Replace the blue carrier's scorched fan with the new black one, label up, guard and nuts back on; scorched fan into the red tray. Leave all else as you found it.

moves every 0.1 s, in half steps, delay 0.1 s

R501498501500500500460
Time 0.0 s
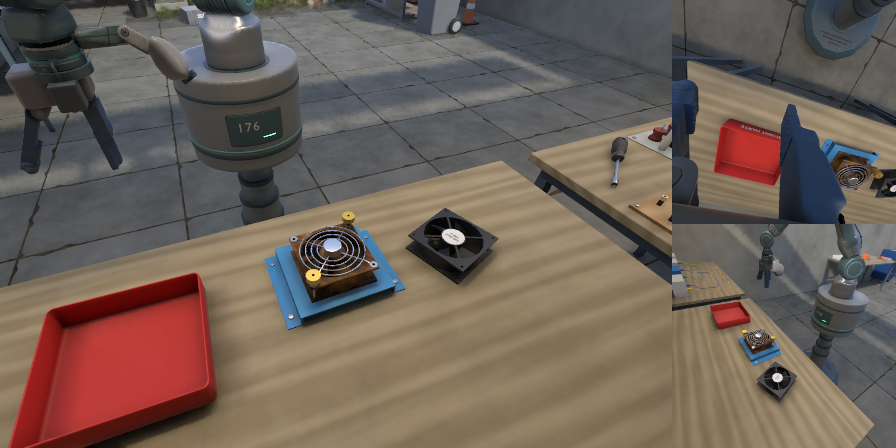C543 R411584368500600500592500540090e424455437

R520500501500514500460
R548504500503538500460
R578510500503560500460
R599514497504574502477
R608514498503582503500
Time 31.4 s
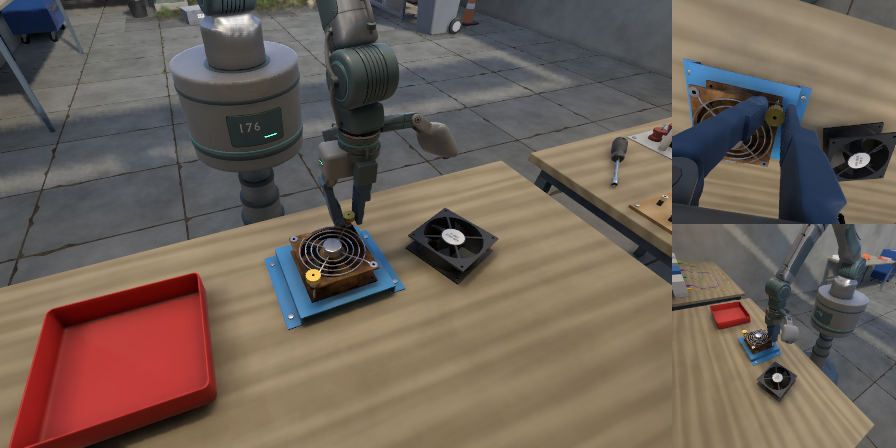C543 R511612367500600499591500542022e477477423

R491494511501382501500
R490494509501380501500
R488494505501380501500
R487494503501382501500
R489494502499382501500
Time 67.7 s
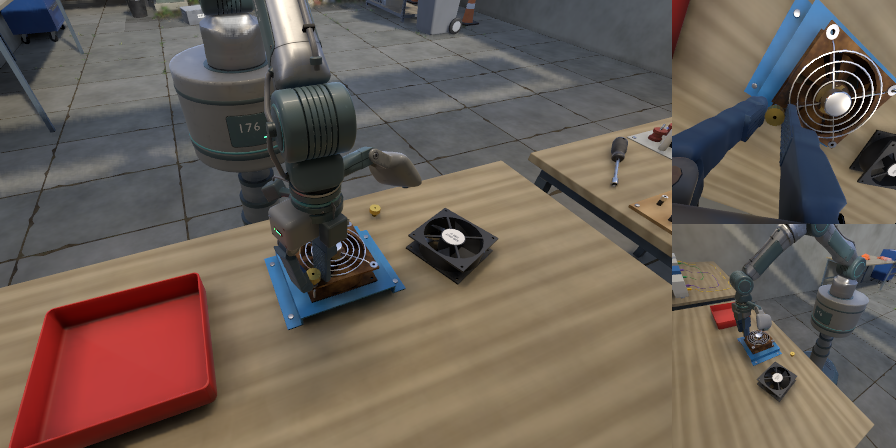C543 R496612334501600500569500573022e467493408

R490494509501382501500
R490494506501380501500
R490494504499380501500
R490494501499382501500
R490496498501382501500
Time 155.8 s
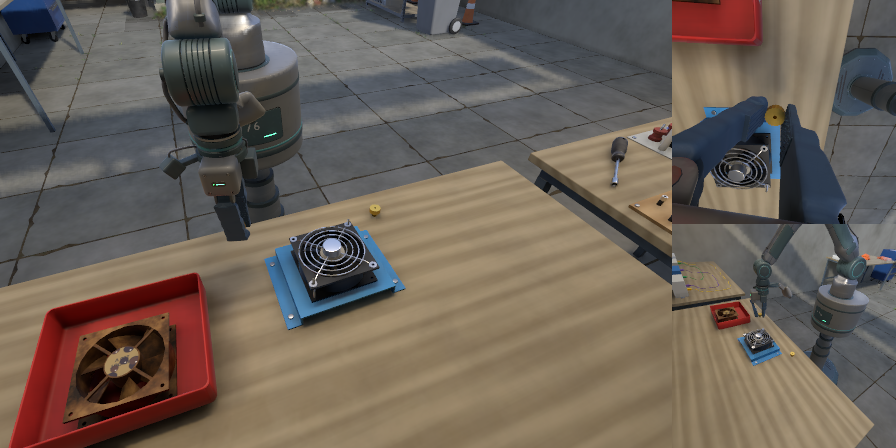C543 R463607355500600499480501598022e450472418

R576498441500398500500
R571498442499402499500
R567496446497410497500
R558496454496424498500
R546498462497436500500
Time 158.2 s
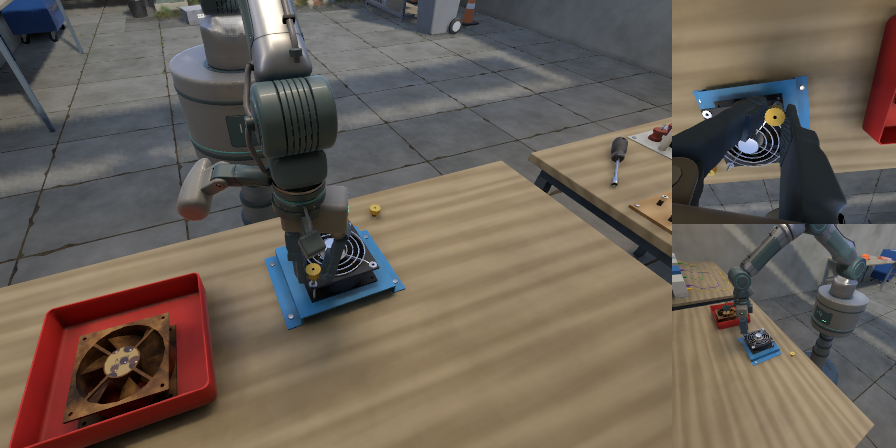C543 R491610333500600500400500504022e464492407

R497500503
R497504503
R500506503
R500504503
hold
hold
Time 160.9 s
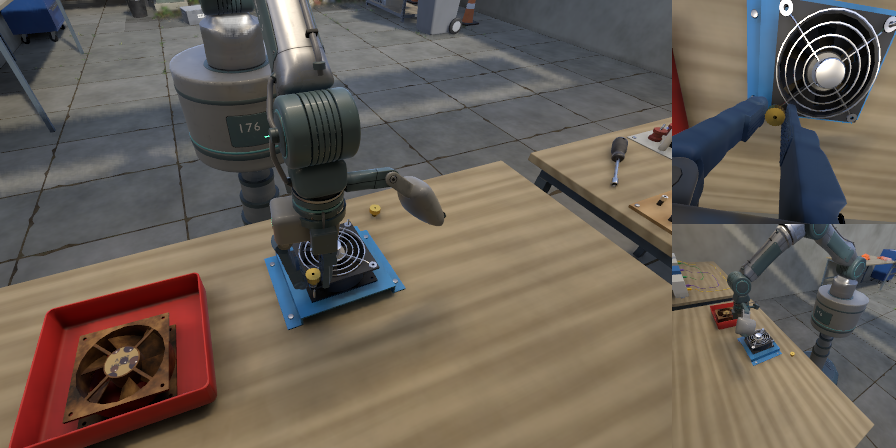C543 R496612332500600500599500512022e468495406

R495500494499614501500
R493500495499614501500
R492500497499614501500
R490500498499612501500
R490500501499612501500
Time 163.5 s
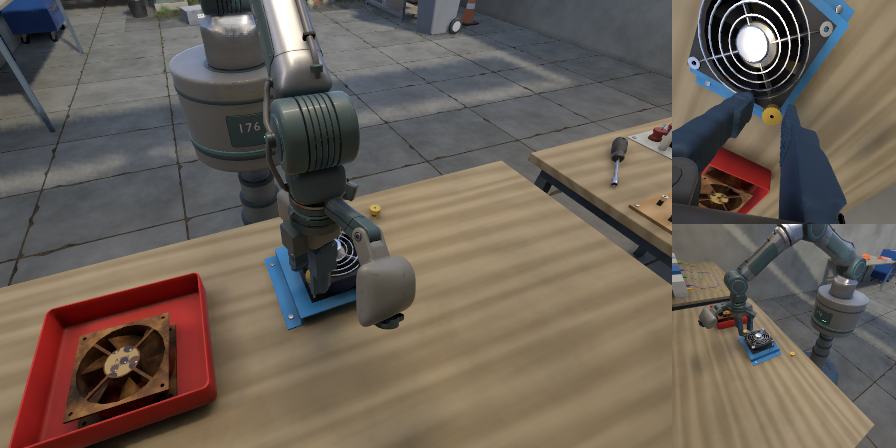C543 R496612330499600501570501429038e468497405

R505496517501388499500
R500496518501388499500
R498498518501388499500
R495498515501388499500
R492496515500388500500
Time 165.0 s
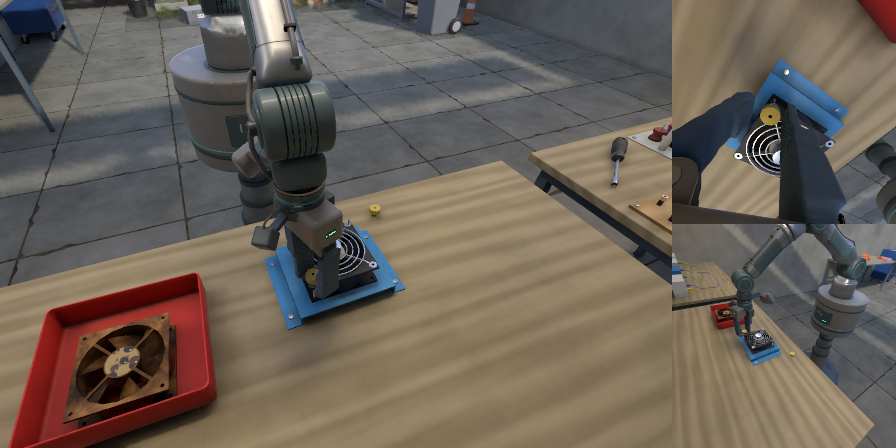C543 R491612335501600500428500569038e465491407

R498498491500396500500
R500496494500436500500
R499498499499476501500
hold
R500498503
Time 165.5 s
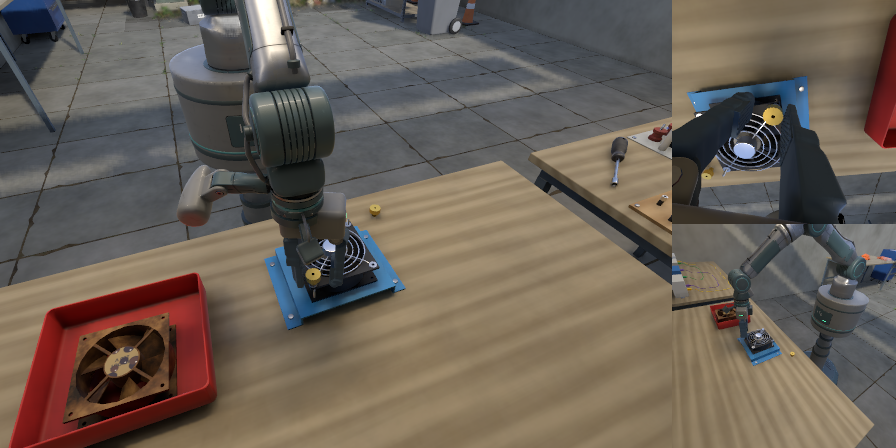C543 R490612332500600500400500503038e464493406

R501496501500502500462
R503496503
R504496502
hold
R501496501499508499500
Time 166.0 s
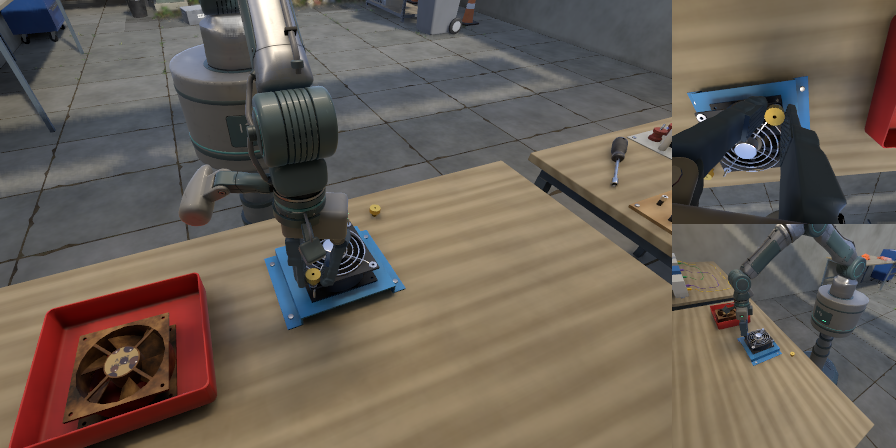C543 R491612332500600500400500504022e465493406

R502496506499546499500
R504496510499590499500
R505496512500610500500
R506496510500612500500
R508496509500612500500
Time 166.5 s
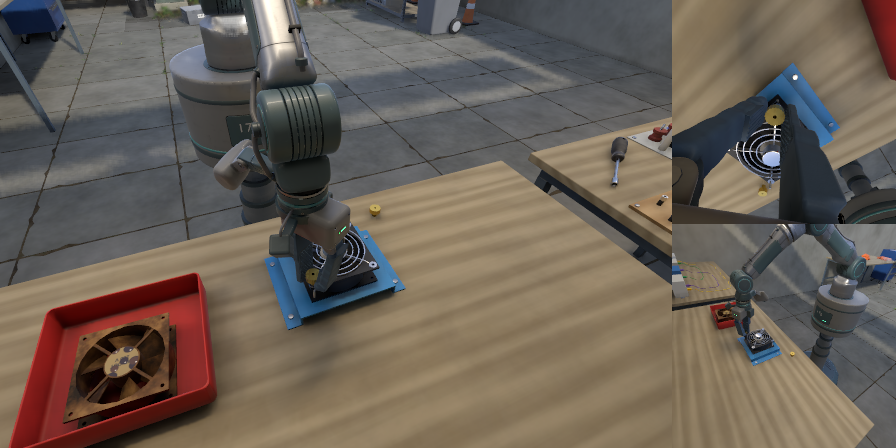C543 R491612334500600500417500556022e465492407

R509496508499614499500
R510496505499614499500
R508496503499612499500
R508496501499612499500
R508496501499612499500
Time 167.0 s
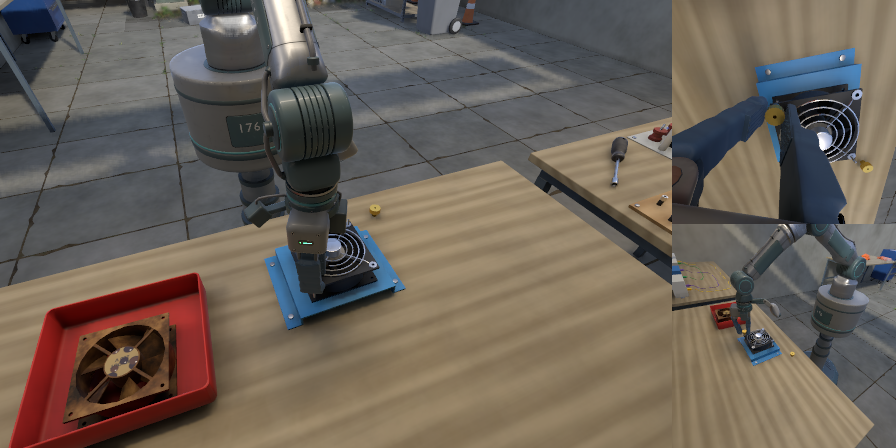C543 R494612335499600500519500598022e467492408

R507496499499612499500
R506496498497614500500
R503496495497614500500
R503496495497614500500
R500496494499612501500
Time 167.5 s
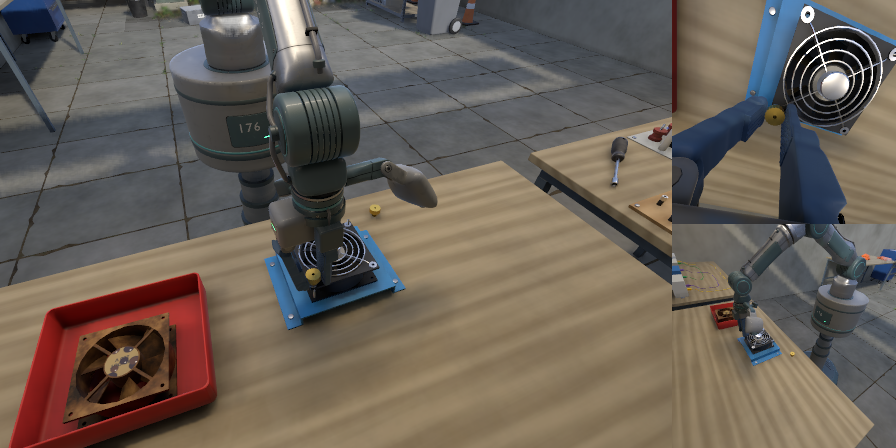C543 R496612333500600500595500532022e468494407

R498496494499612501500
R496496496499614501500
R495496497499614501500
R493496498499614501500
R492496499499614501500
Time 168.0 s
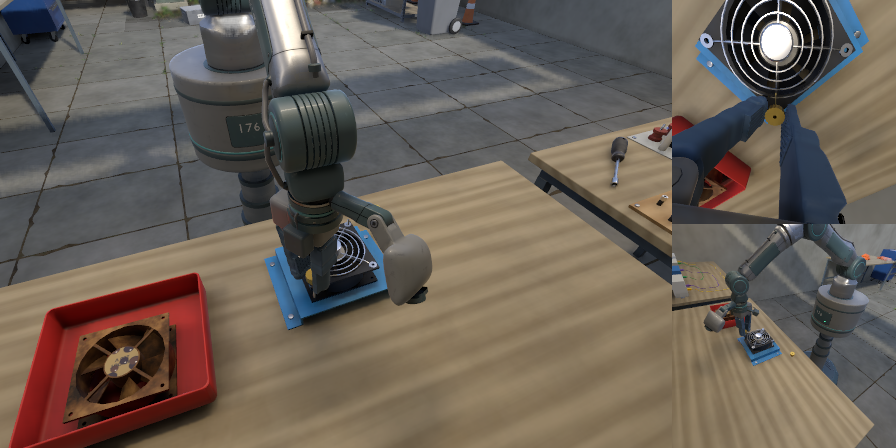C543 R496612330500600500574500433022e467496406

R490496501500612503500
R491496502501612501500
R491496505501612501500
R490496506501614501500
R491496508501614501500
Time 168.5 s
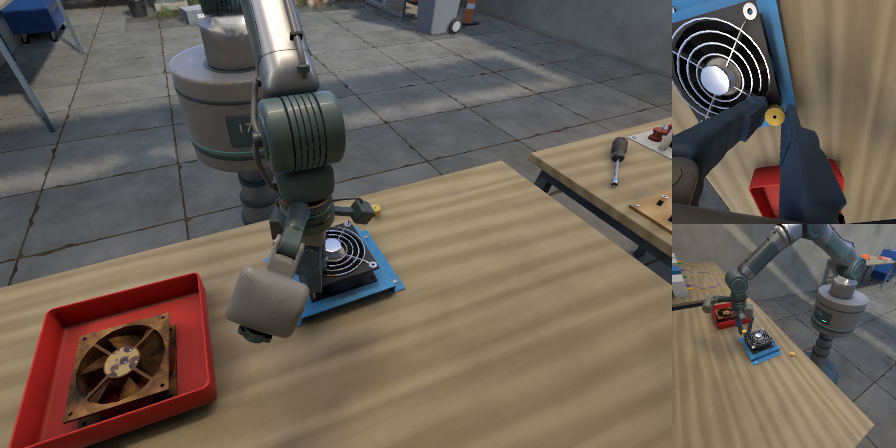C543 R493612329500600500478500403022e466496405

R492496509501606501500
R497496508501566501500
hold
hold
R501496501500500500500
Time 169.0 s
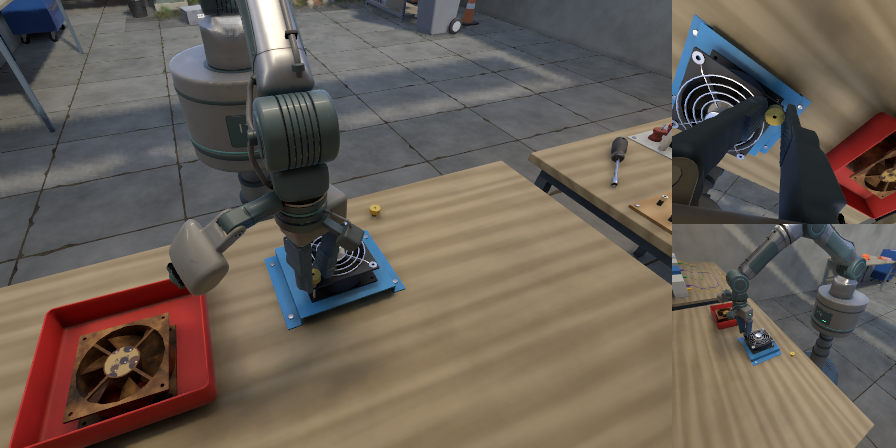C543 R491612330500600500425500433022e465495406

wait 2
R499496501500498500516
R497496497500492500500
R500496494500452500500
R506498495500410500500
R512498495500390500500
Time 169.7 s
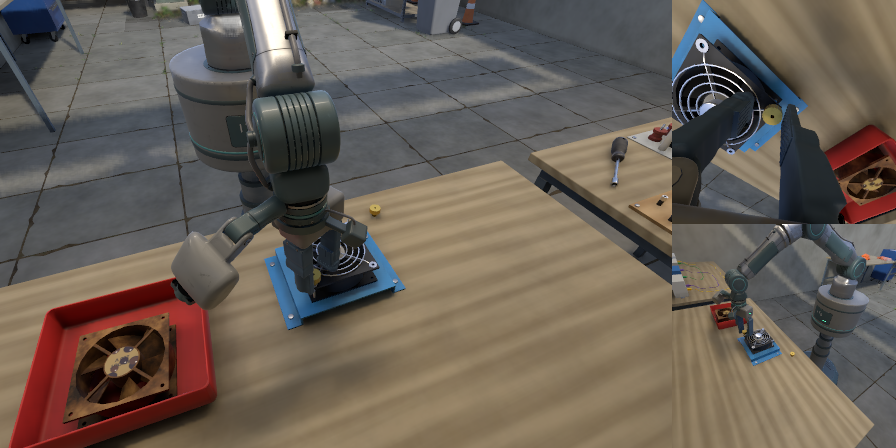C543 R491612329500600500436500423038e465496405

R514496498499388499500
R515496502500388497500
R515496505501386499500
R512498508500386500500
R512498511499388499500
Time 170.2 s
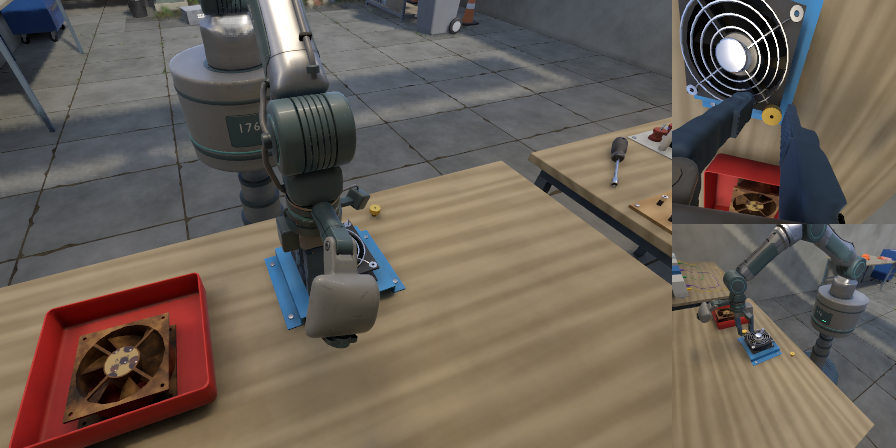C543 R495612329499600501544501410038e467498405

R509498513500388497500
R508496515501388499500
R503496516500388500500
R500496516500388500500
R498498518501388499500
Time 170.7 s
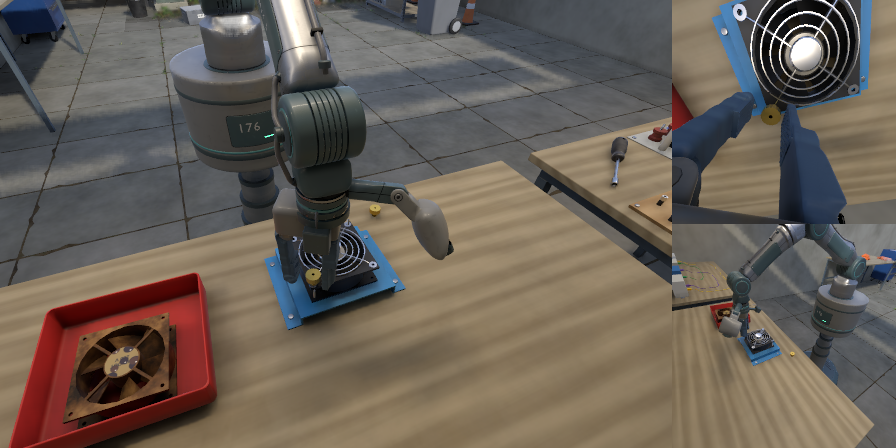C543 R498612332500600499600500494038e468496406

R496498517501386499500
R492498515501386499500
R489496512500388500500
R487498512500388500500
R485498508501388501500
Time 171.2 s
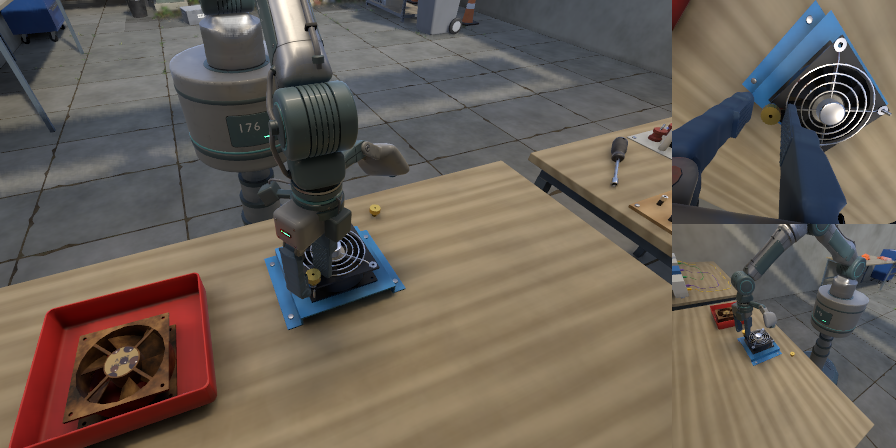C543 R496612335500600499553500584038e468492408

R484498503501388501500
R484496500500388500500
R484496500500388500500
R486496496500386500500
R489498494501386501500
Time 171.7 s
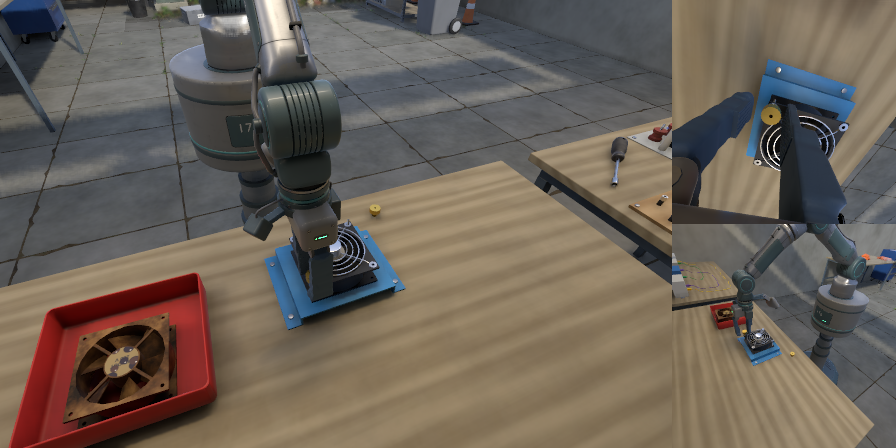C543 R492612336501600500453501588038e465491408

R492498491501388501500
R495498488500388500500
R496498490500394500500
R499498496500434500500
R500498500
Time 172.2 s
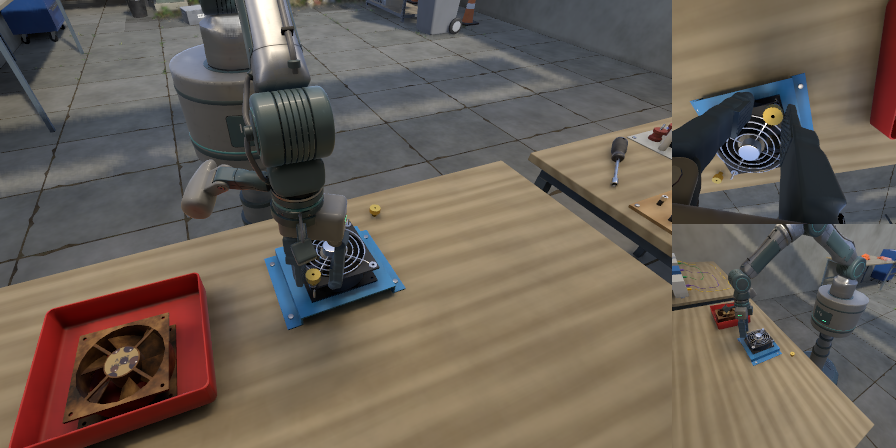C543 R490612333500600501401500514038e464493406

R501496501497498500500
hold
R500496503
R499498501500500500462
R501498501
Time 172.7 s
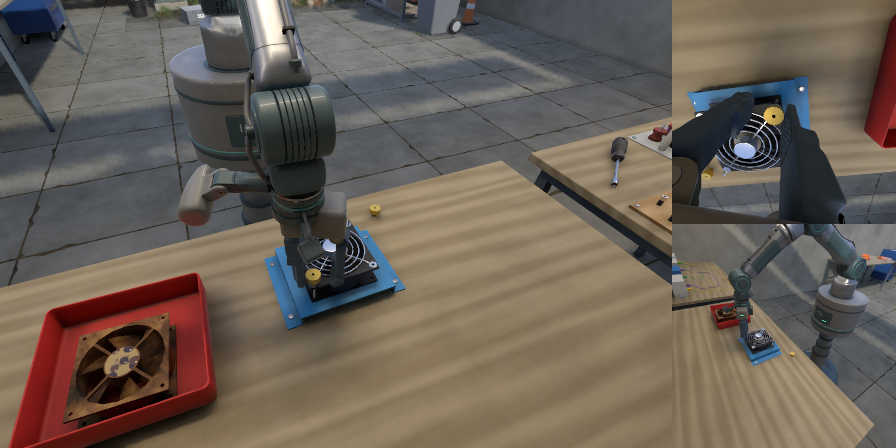C543 R490612332500600500400500504038e464493406

hold
R503498503
R500498503500508500500
R501498507500548500500
R501498510500590500500
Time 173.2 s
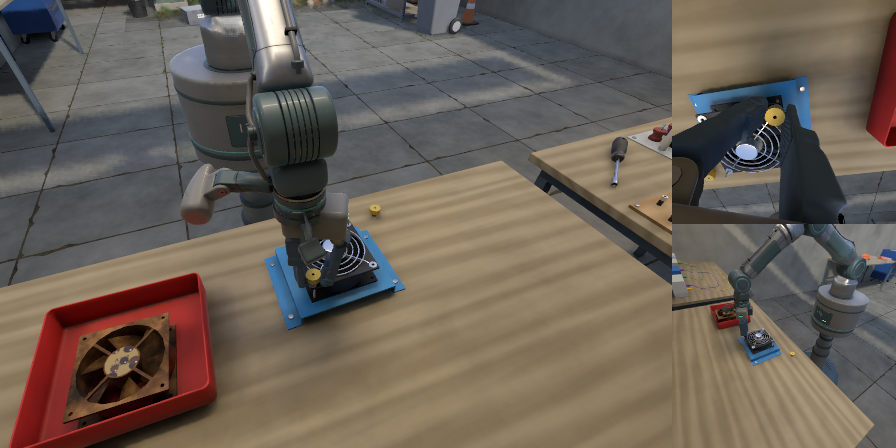C543 R491612332500600500401500510022e465493406

R505498512500610500500
R505498512500612500500
R508498509500612500500
R508498509500612500500
R508498506499612499500
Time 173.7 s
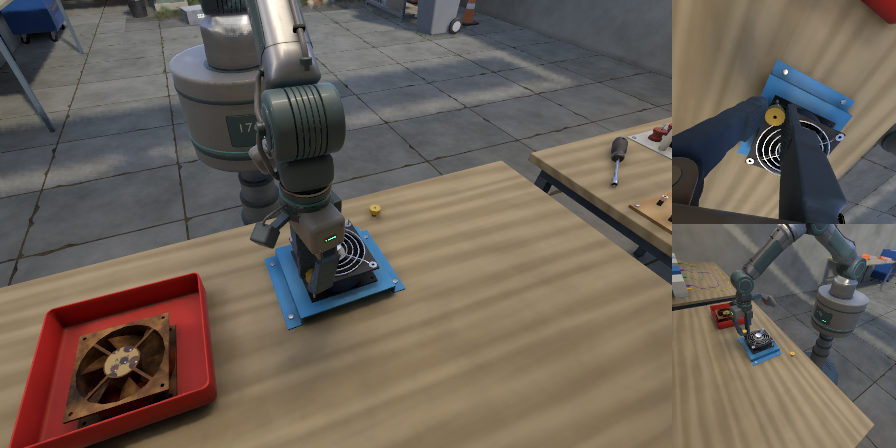C543 R493612335499600500457500590022e466492407

R508498503500614497500
R510498502500614497500
R508498501499612499500
R507498499499612499500
R506498498499614499500
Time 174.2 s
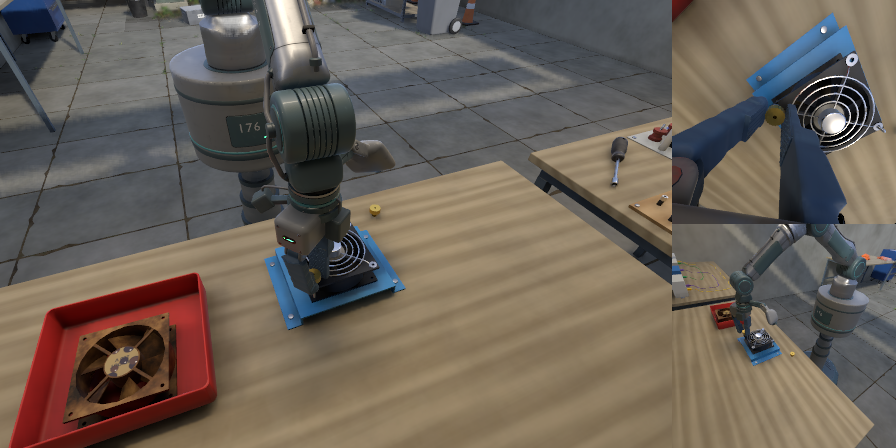C543 R495612334500600500557500582022e467493407

R503498495497614500500
R502498493499614501500
R500498494499612501500
R499498493499612501500
R496498493499614501500
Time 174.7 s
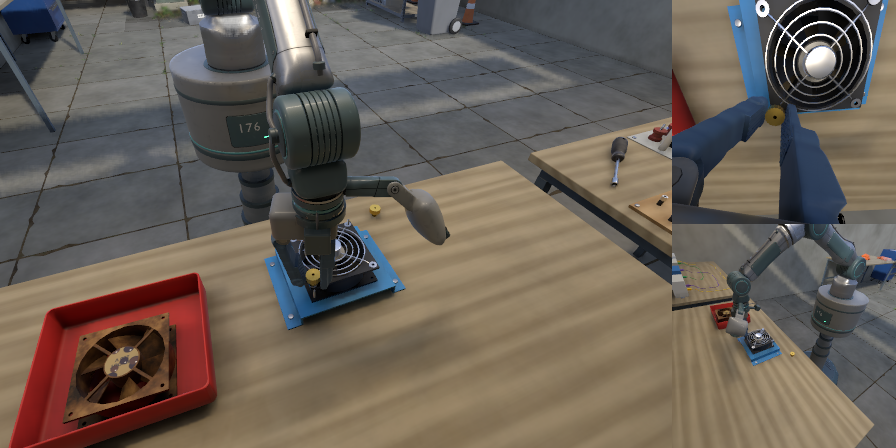C543 R496612332500600501600500490022e468495406

R495498494499614501500
R492498497499614501500
R490498498499612501500
R489498499499612501500
R490498501500614503500
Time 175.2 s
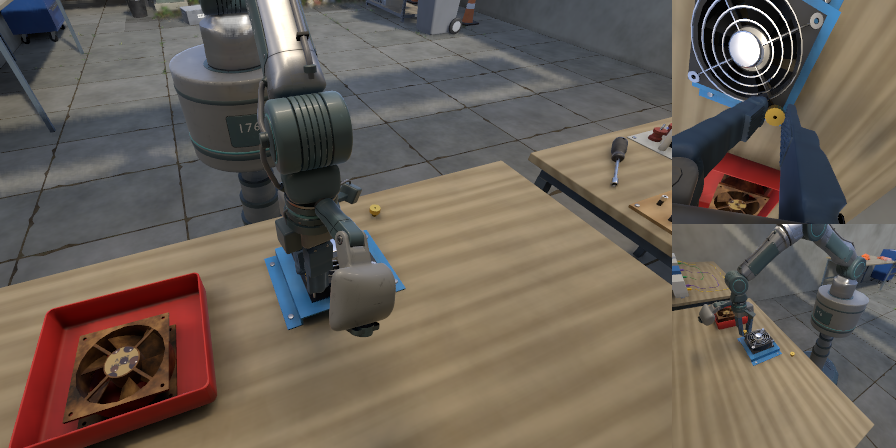C543 R495612330501600500540500408022e467497405

R490498504500614503500
R490498506500612503500
R491498508501612501500
R491498508501606501500
R495498507500566500500
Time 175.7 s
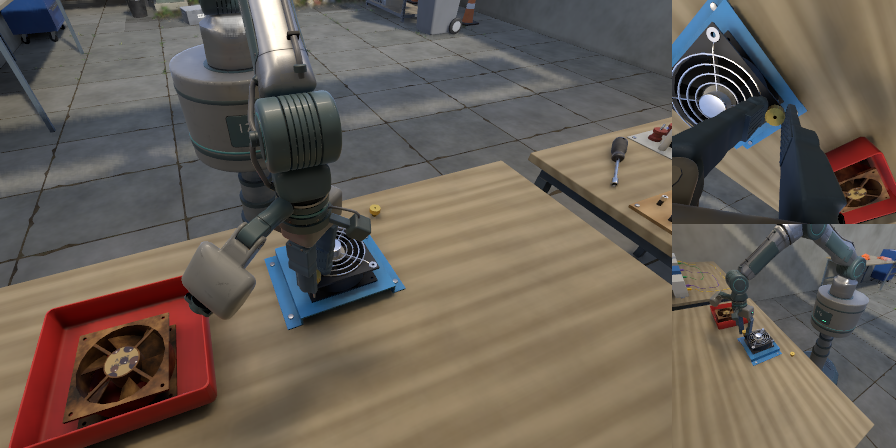C543 R492612330500600500440500420022e465496405

R498498504500524500500
hold
hold
R497498500501500501516
R496496498501492501500
R499496493500452500500
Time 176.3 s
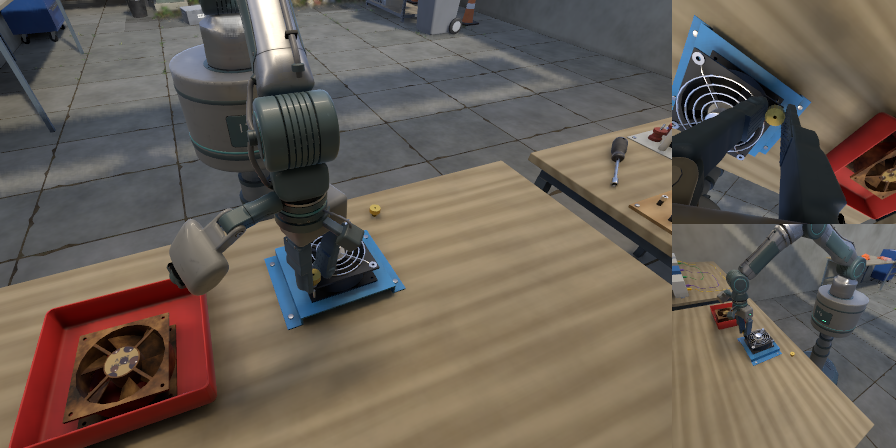C543 R491612330500600500425500434022e465495405

R505498493499410499500
R512498495500390500500
R514496498500386500500
R515496502501386499500
R515496505500388497500
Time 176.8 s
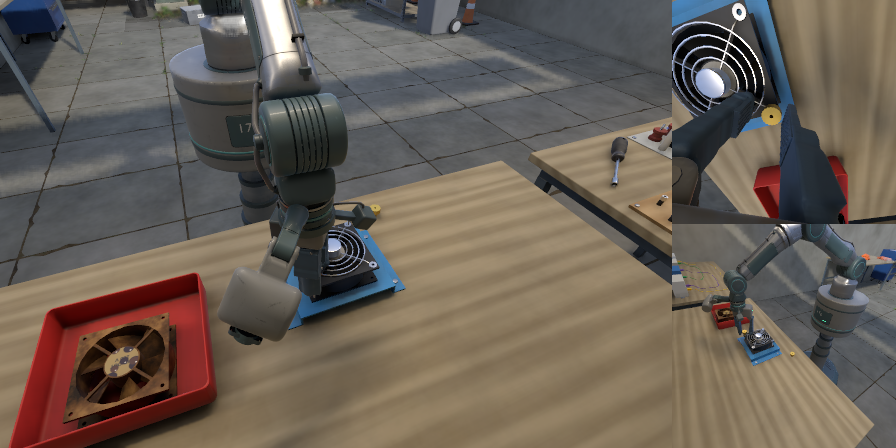C543 R493612328499600500493500400038e466498405

R515498508499388499500
R512498511499388499500
R509496513500388500500
R505496514501388499500
R503498516501386499500
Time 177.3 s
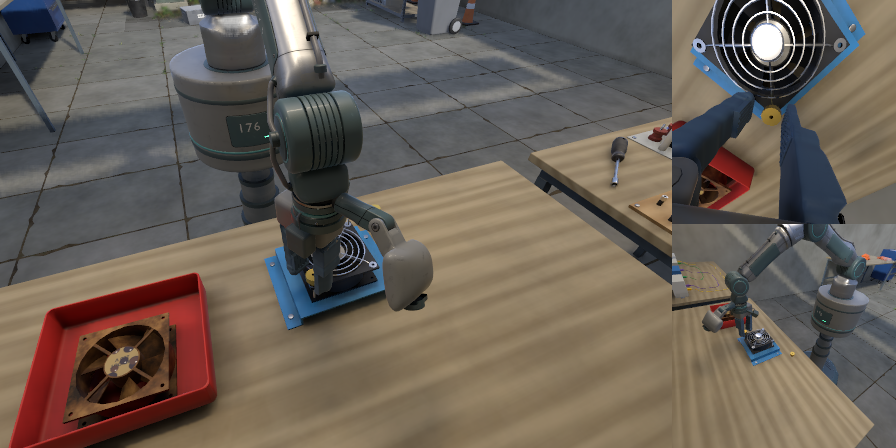C543 R497612330499600500583500445038e468497406

R502498517501386499500
R499496517500388500500
R496496517500388500500
R492498515501388499500
R489498512501388499500
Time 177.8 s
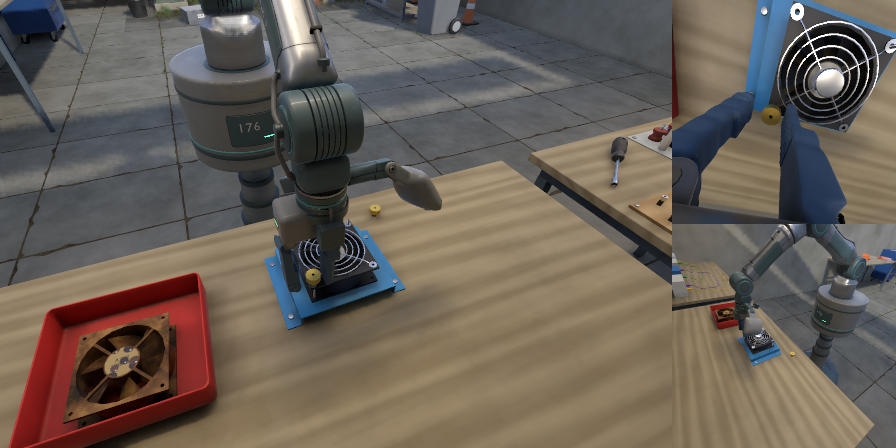C543 R497612334500600499589501546038e468493408

R485498510501388501500
R485496508501388501500
R486496505500386500500
R484498503500386500500
R484498500500388500500
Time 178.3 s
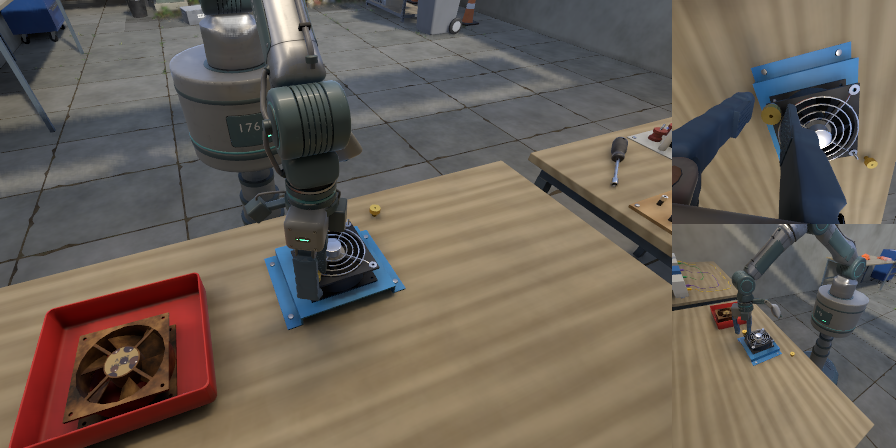C543 R494612336500600500503500600038e466491408

R486498496501388501500
R488496492501388501500
R492496491500388500500
R496498490500388500500
R499498490500394500500
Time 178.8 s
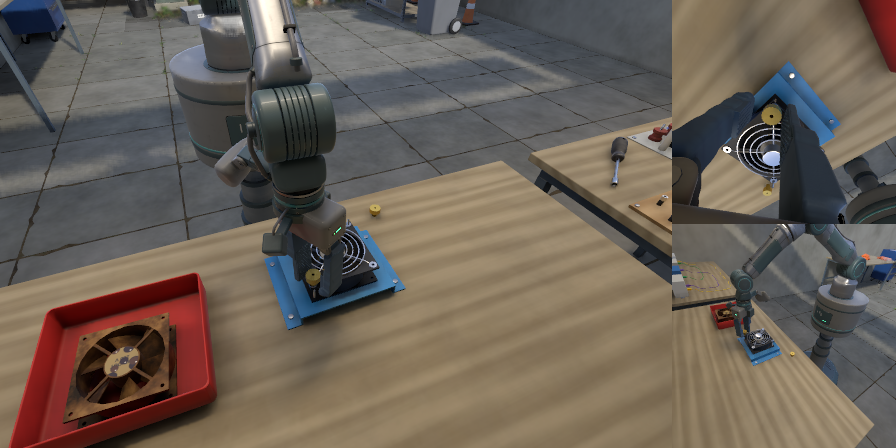C543 R491612334500600500415500552038e464492407

R499498493500434500500
R499498499499476501500
hold
hold
R501496501499502499462
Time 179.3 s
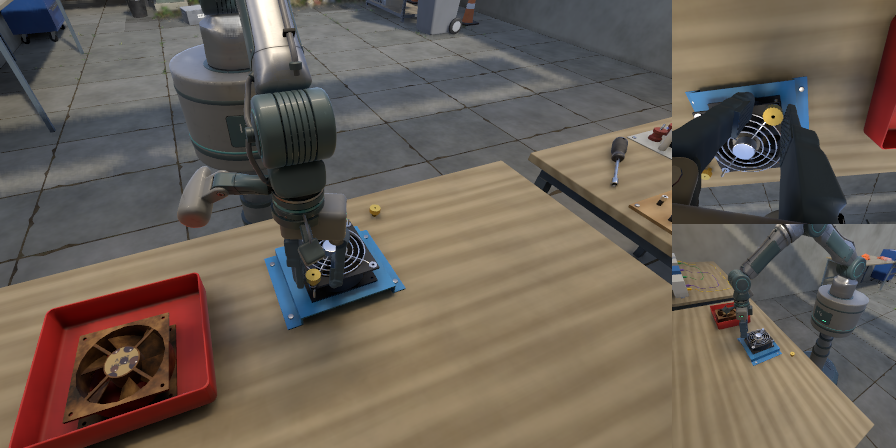C543 R490612332500600500400500503038e465493406

R503496503
R503496503
R501498504500508500500
R501498507500548500500
R502498511500590500500
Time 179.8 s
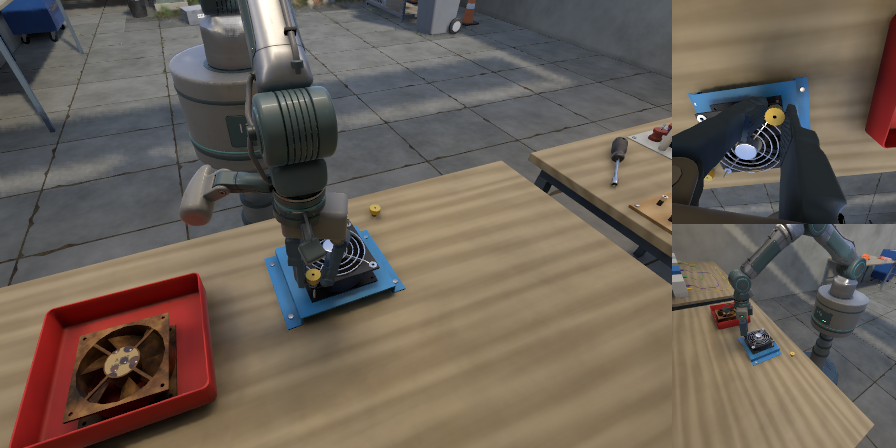C543 R491612332500600500400500506022e465493406

R505498512500608500500
R506498510500612500500
R508498509500612500500
R509498508499612499500
R510498505500612497500
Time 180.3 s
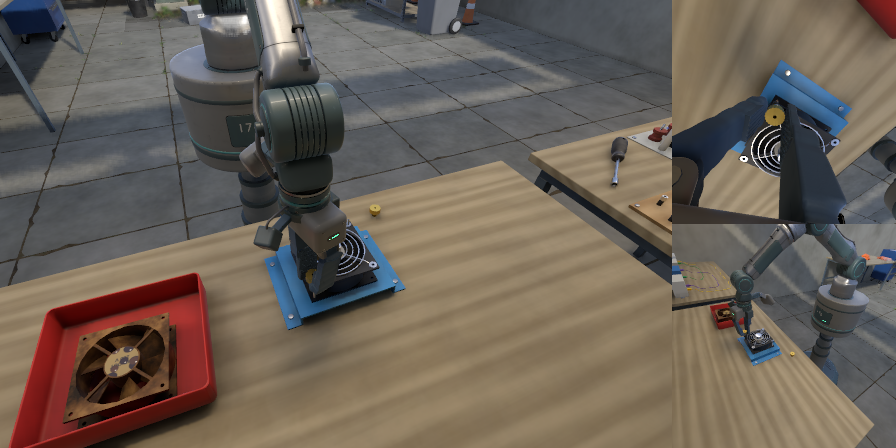C543 R492612334499600500447500585022e466492407

R510498505499614499500
R510498502499614499500
R508498501499612499500
R507498496499612499500
R506498495499614499500
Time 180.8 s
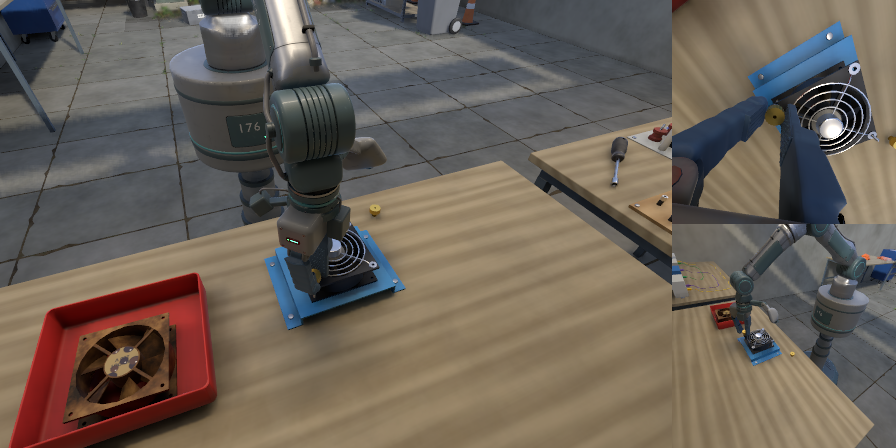C543 R495612335499600500539500592022e467493407

R503496495497614500500
R502496493497612500500
R500498494499612501500
R499498493499614501500
R495498494499614501500
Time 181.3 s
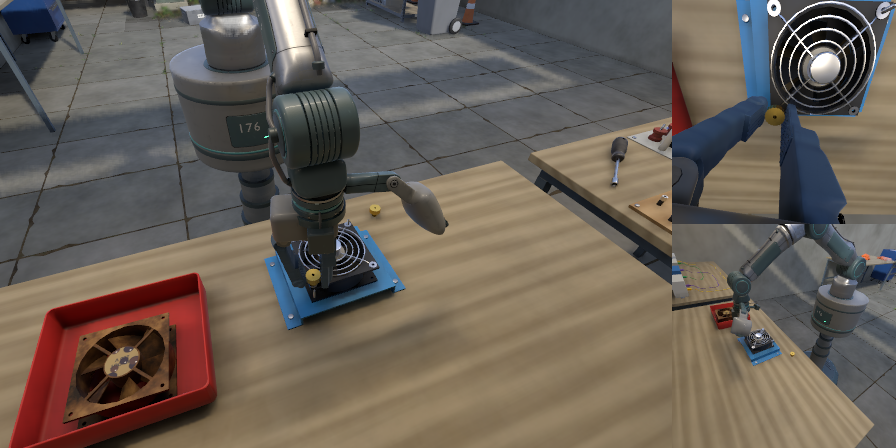C543 R496612332500600501600500501022e468495406

R493496495499614501500
R492496497500612503500
R490496498500612503500
R489496499500614503500
R489496502500614503500
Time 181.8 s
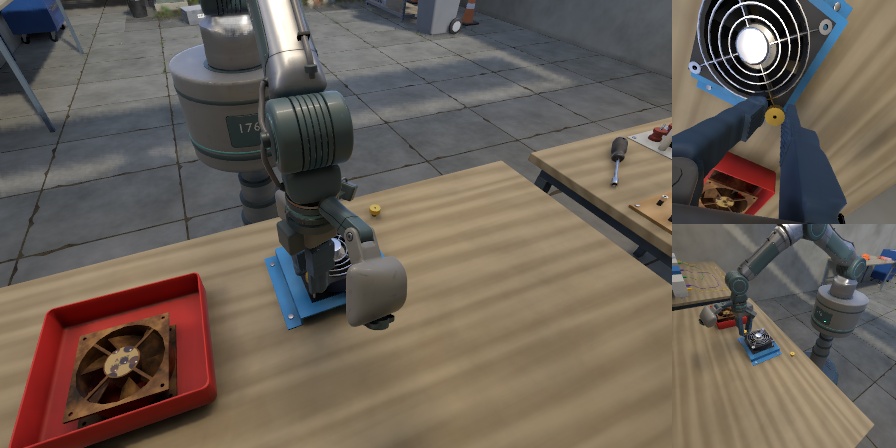C543 R495612330501600500549500413022e466496405

R490496504500612503500
R490496506501612501500
R491496508501612501500
R492496509501606501500
R495496507501566501500
